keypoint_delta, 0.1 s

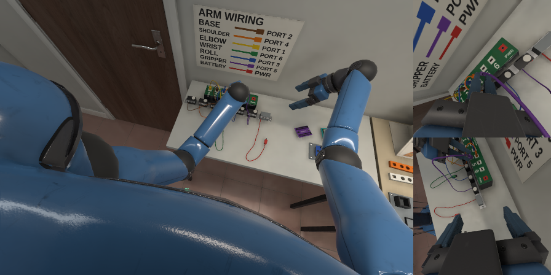R 373 619 493, -49 84 24, 44 0 90, 94. L 148 691 570, 17 77 62, 30 56 -77, 12. Camera 817, 0 90 44, 100 0 0

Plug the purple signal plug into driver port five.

R500500500 L508499529498501498490523475
